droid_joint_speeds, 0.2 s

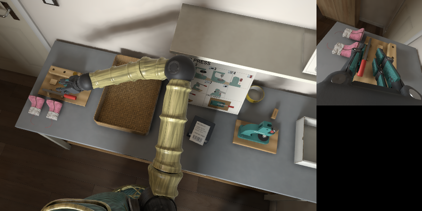R joints 117 32 48 109 69 10 40, 801 31 155, 43 65 -63, 83 -56 0, 30. Torso joints 630. Base. Camera 96 -222 1370, 33 -14 -94, -37 -93 1

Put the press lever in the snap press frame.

[-0.36, -0.37, 0.24, -0.40, -0.25, 0.21, 0.33, 0.74, 0.000, 0.000, 0.000, 0.00]
